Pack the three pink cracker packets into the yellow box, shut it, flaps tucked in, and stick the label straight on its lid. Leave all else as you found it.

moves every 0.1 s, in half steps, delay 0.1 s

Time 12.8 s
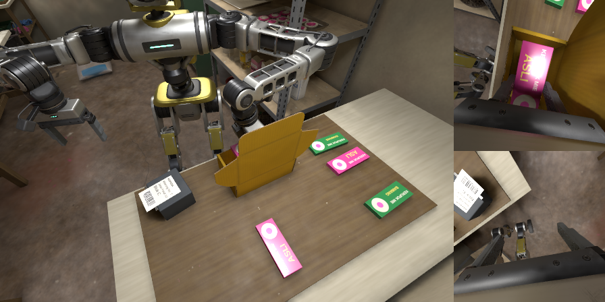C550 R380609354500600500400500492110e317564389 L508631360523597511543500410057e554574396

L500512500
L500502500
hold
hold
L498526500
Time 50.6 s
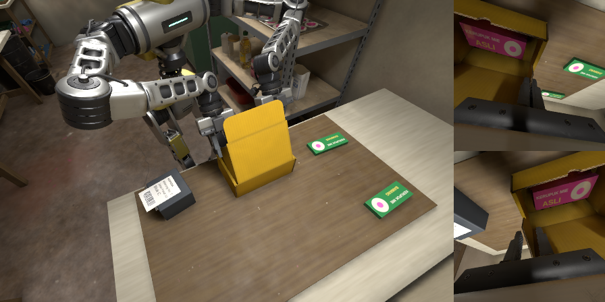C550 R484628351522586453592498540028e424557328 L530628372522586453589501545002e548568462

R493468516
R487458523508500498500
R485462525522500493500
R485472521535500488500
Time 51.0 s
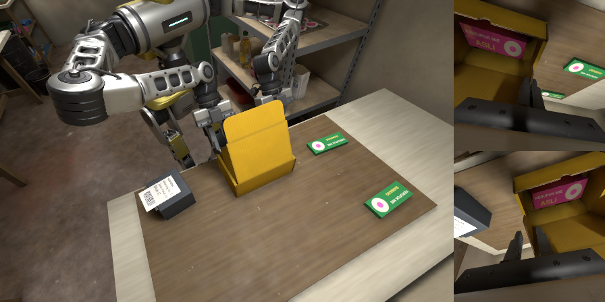C550 R482621355523587457592495540028e423554328 L530628372522586453589501545002e548568462

R485482517545500485500
R485488511553502485500
R486490509557504483500
R486490505559504481500e390516510
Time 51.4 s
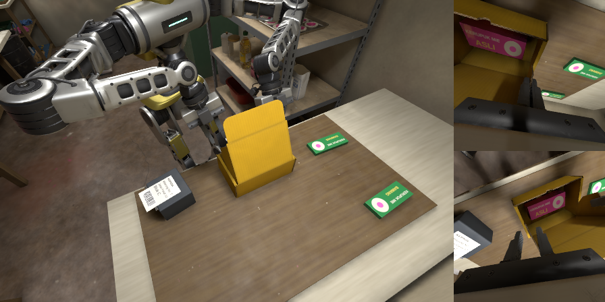C550 R479617358533594490590471532028e403555325 L530628372522586453589501545002e548568462

R486488499563506480500e401516514
R490486493565508480500e413516519
R491484490565510478500e431518522
R493482490565512476500
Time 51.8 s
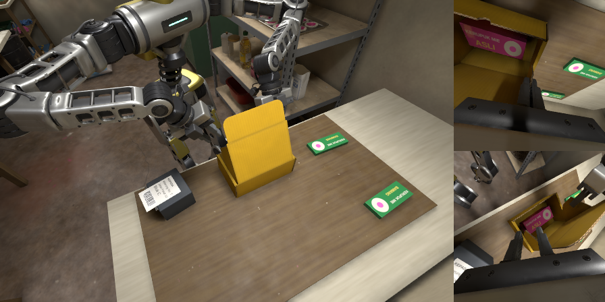C550 R476614357548582531585448508028e381559328 L530628372522586453589501545002e548568462

R497480488563514474500
R501480488561516474500
R503478490559516473500
R505476490556518471500
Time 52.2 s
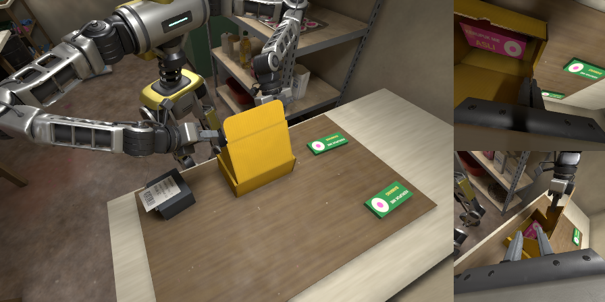C550 R476610354566550556572437471028e371563332 L530628372522586453589501545002e548568462

R509476489556518469500
R511476489554518467500
R513476489552518467500
R516478491544514471500
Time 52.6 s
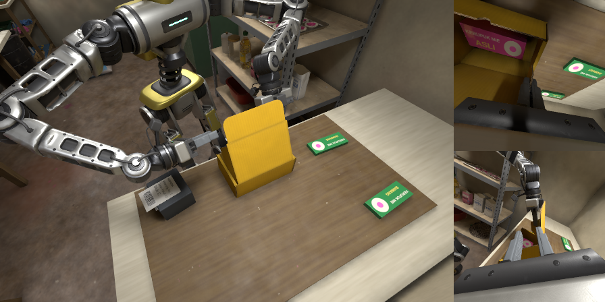C550 R477605352581508558551442436028e369569334 L530628372522586453589501545002e548568462

R520480495535510476500
R526484504523508485500
R537488518512504493500
R541490524
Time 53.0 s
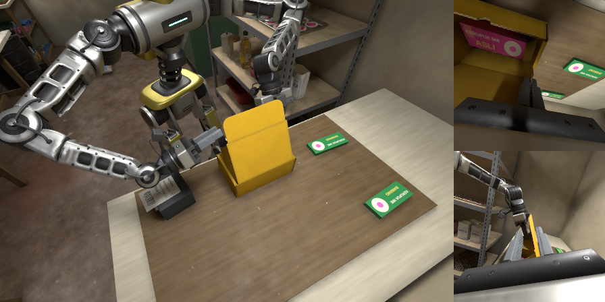C550 R482601352584482551538452421028e373577334 L530628372523586454589501545002e548568462

R537492522
R525494517
R512496507
hold
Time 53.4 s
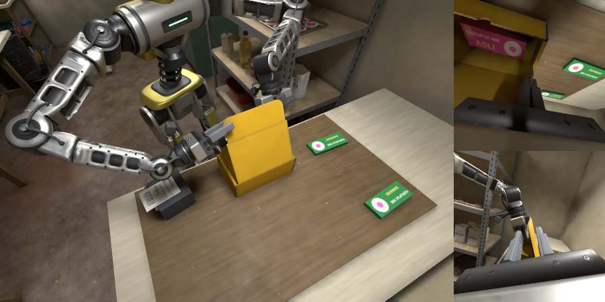C550 R489600356584482551538453420028e377580333 L530628372523586454589501545002e548568462

R500500500
hold
R500502500500500500472 L500502498500500502540
L500502498500500502540
R500500500 L500502500500500500540
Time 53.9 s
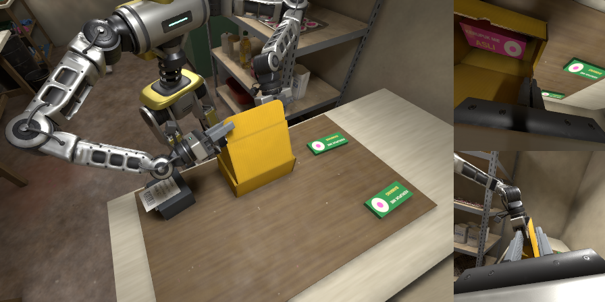C550 R489600356584482551538453421014e378580333 L530628372522586454589501545004e548568462

L500498500500500500529
hold
hold
L496486506
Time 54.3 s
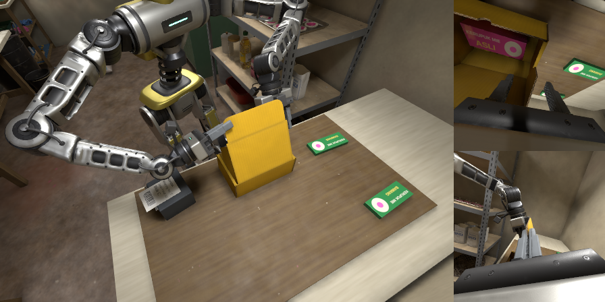C550 R490599356584482551538452421002e378580333 L530628372522586454589502545064e548568462

L491464519
L484440533500492504500
L478422543503478514500e509460523
L476420543505464522500e507456514
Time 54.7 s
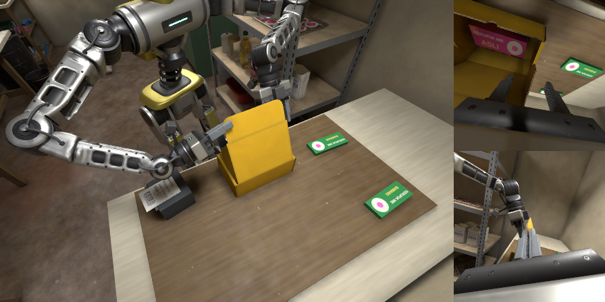C550 R490600356584482551538452421002e378580333 L528620376522586454588503548064e550565465

Re502498498 L476428539508452530500
R498504504492500496500 L474438532510446535500
R494508508477500489500 L471442522510444535500
R491514515463500482500 L465450510510444535500
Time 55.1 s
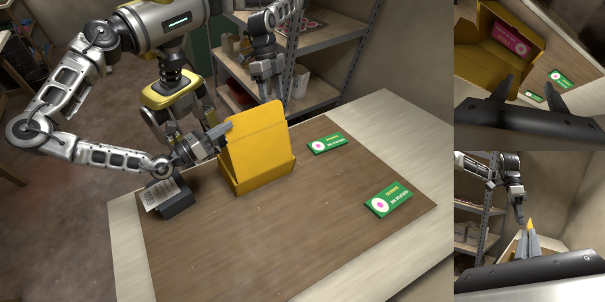C550 R489600356584482551537450422002e378580333 L522604385517592465565516574064e550557466

R489522523446500475500 L458458494510446535500
R486532529434500470500 L448472473512446535500
R484542531426500466500 L437490452512444533500
R486550529422500464500 L434512436512444533500
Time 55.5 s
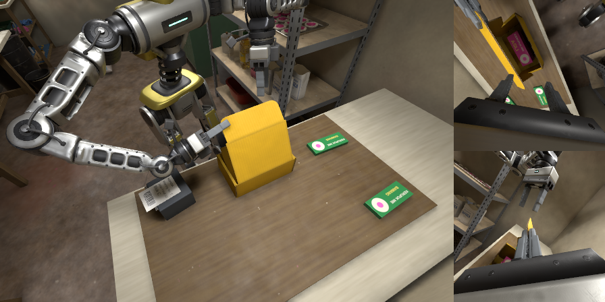C550 R487604361581487557525419447002e377581334 L513595384503597477523522595064e548554457

R488556527420500463500e496508504 L440532429514444533500
R489558519422500464500 L452554433514444533500
R495556510424500464500 L467574444512448529500
R498546504434500470500 L482582463507460522500
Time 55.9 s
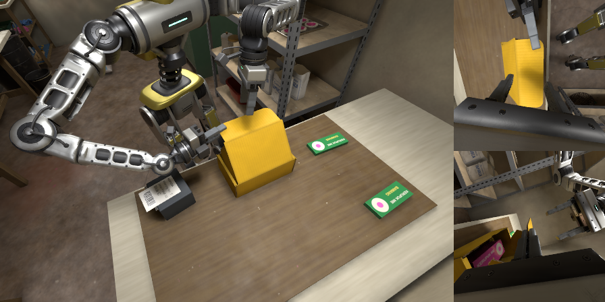C550 R484616368579500561499400502002e376584335 L500601369486598485477511597064e540559441

R500530498453500479500 L493576480503478512500
R502516496471500488500 L500560492500492504500
R500506498488500495500 L500544500
L500526500
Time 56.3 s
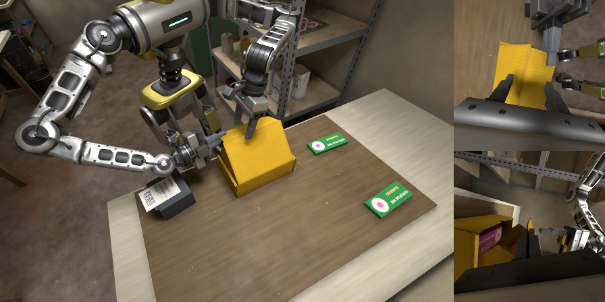C550 R484623368580509559482409538002e375586336 L497617364478597486457503590064e537568438

R500500500 L502512500
hold
hold
hold
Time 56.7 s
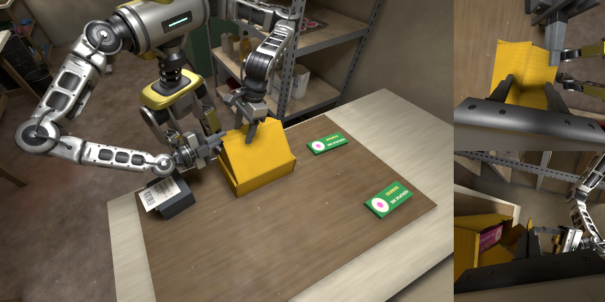C550 R484623368580509559481410539002e375586336 L497621364478597486457504590064e537570438

R500500500498500500512
hold
hold
hold
R489498491
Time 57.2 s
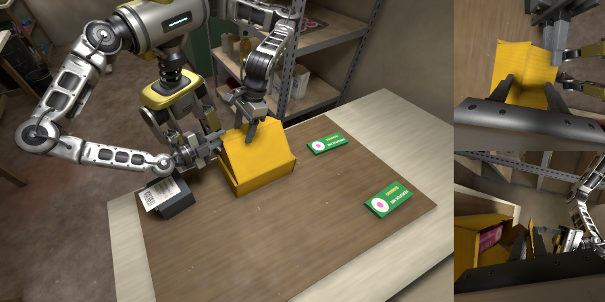C550 R484623368580509559481410540014e375586336 L497621364478597486457504590064e537570438

R469496478
R464498462502504502500
R477500449504508506500
R494504436505514510500
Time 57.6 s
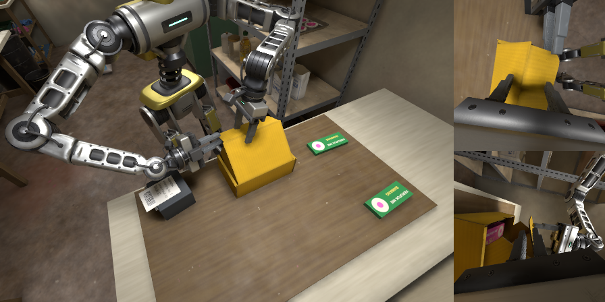C550 R479623363581510558482410540014e371583337 L497621364478597486457504590064e537570438

R509508421507520516500
R527516410509524521500
R544524401509530523500
R558532402512534527500
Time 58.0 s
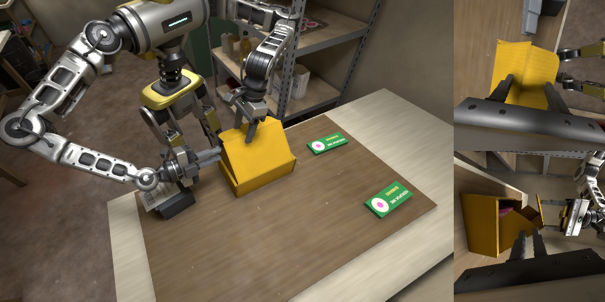C550 R480624346587517547498407536014e371581336 L497621364478597486457504590064e537570438

R569540410512534529500e561504478
R576550425512534533500
R577564447514536535500
R563566474512532531500
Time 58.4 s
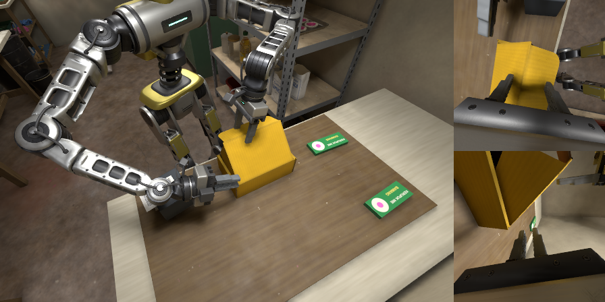C550 R495633327590533527527407524014e384582331 L497621364478597486457504590064e537570438

R540554504507524524500
R523536523503514514500
R512522533
R506512528 L500506498496500498500
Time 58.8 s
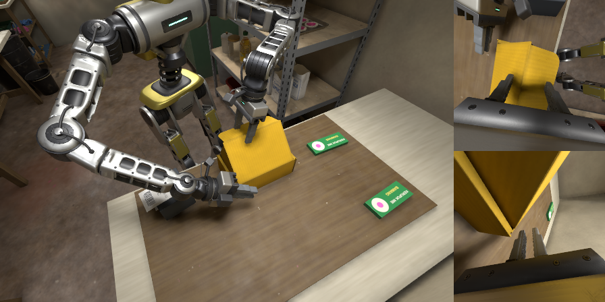C550 R505644326587548513546412512014e396582329 L497621364478597486457504590064e537570438

R503506514 L500512498488500495500
L502518496481500491500
R500502504502500500500 L504522494479500491500
L504528492484500493500
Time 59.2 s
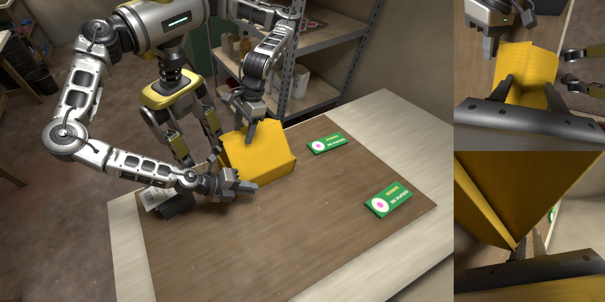C550 R506646329587548513547412512014e397583329 L497622364482596479458512590064e538571441

L505532488488498493500
L507532484490500495500
L507534484
L505532490492500496500
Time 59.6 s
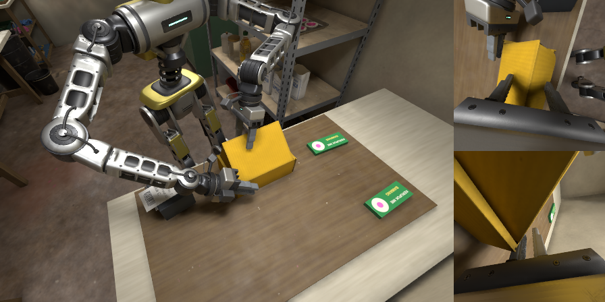C550 R506646329587548513547412511014e397583329 L498628361486594470458522588064e539574443

L502528496486498493500
L498526502481500491500
L498528506481500491500
L498526506492500496500
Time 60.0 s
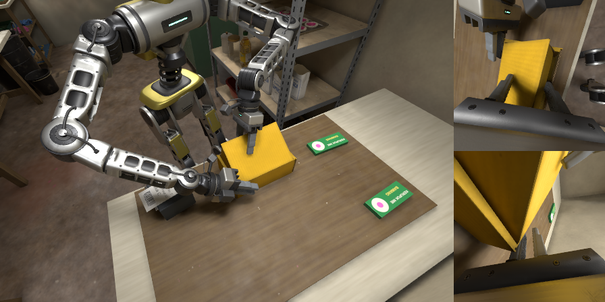C550 R506646329587548513547412511014e397583329 L499634361490592461459532586064e539578445

L496520506510500505500
R498498492 L498514506523500511500e491492479
R493490474 L498514506527500512500
R482482461 L498514506527500512500
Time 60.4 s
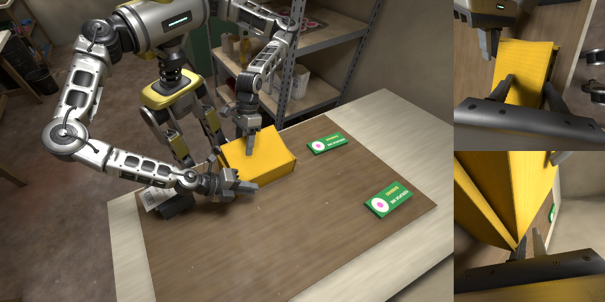C550 R506646329587548513547412511014e397583329 L498637362488592464459529586065e539578445

R470480464 L498512504527500512500
R466482472 L498514504529500512500
R473486480 L498516504529500512500
R483492487 L498518502527500512500
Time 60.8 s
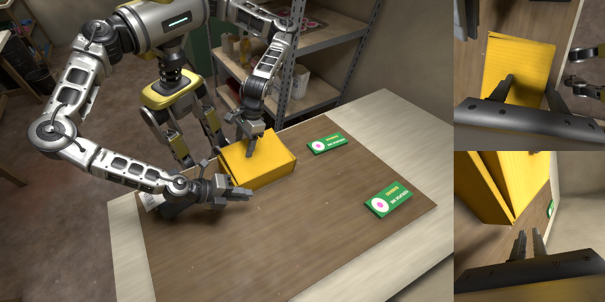C550 R500642321587548513547412511014e392579329 L498638363480596481457509590064e536578440

L500520502521500511500
R498500498 L500520502514500507500
hold
hold
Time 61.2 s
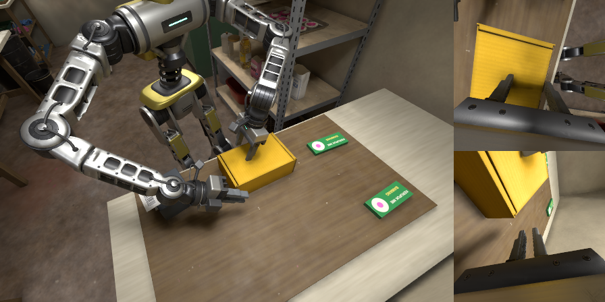C550 R497641320587548513547412511014e390578329 L498641363473596495457493590064e531579435

hold
R485492513498508496511 L498478502
R469484524496514492500 L500452502
R463480514495516488500 L504440504496498494500
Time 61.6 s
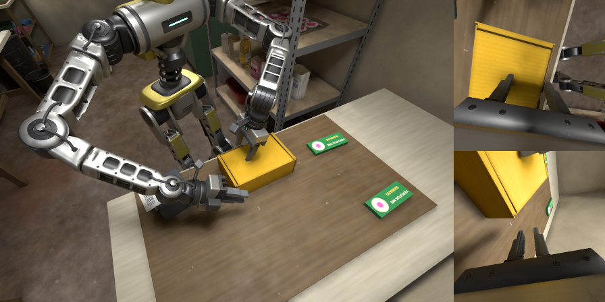C550 R497640320587548512546412511019e387578329 L498641363473596496457492590064e531579435

R466480500495518486500 L510440507491498488500
R468482494497518486500 L515442509489500487500
R467478492497514484500 L515442509487500487500
R467476492497512484500 L515440511487498485500
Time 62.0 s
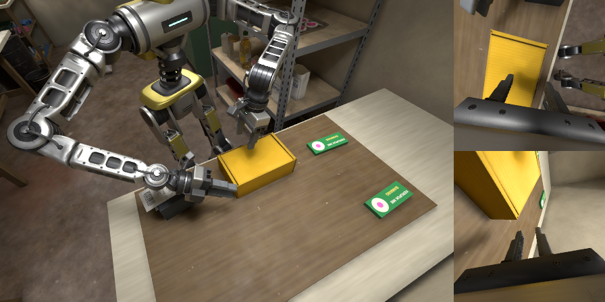C550 R488636322592539497539408508025e374583335 L500627365480598490456500590064e536571438

R467476492497512484500 L517442511487498485500
R464472494499512482500 L512454507491500488500
R458470494499512480500 L508470506496500494500
R456470495499512480500 L506478506496500496500
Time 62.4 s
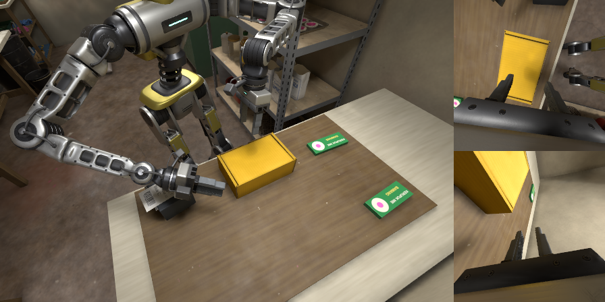C550 R482631321595529489529405507025e363590345 L503615367490598482456512589064e540564442

R446468495499514478500 L504484504
R430462500500514474500 L502492502
R418460501500516472500e445522595
R402464504502518474500e446512607
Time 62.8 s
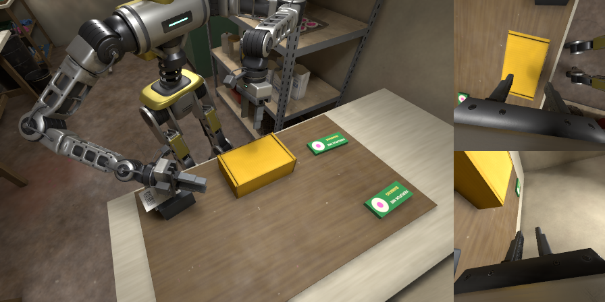C550 R468622320597511479512401505025e352597361 L504611368492598479456515589064e541562443

R388472508502520474500e449504621
R381490513503520480500e459496621
R381510517503518486500e468488610
R387536519504514492500
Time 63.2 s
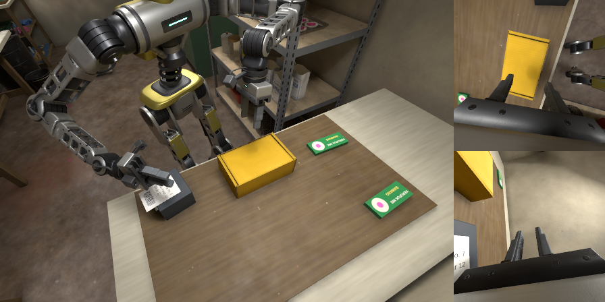C550 R444617322594495465495400503025e341598386 L504611368492598479456515589064e541562443

R395556518504512498500
R407568517504508502500
R417576519502504506500
R433572516502502506500
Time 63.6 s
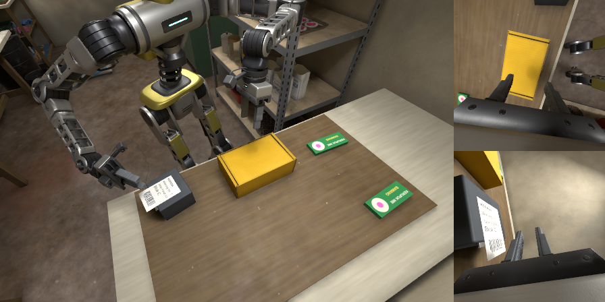C550 R421627326590494456494400501025e337594402 L504611368492598479456515589064e541562443

R449562513502500506500
R466550508500498506500
R480538503500498506500
R492522500500500504500
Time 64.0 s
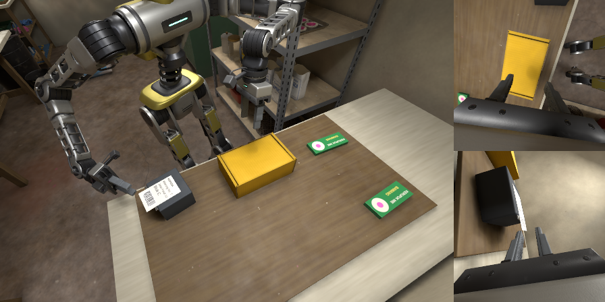C550 R409641329590498456498400500025e338595404 L504611368492598479456515589064e541562443

R498508500
hold
hold
R516500491
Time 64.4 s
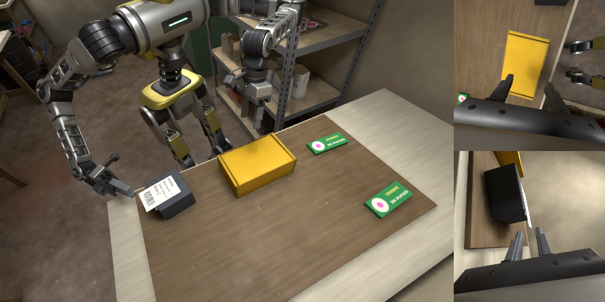C550 R408644329590500456500400500025e338596403 L504611368492598479456515589064e541562443

R531500484
R537500482
R535500482
R531500484
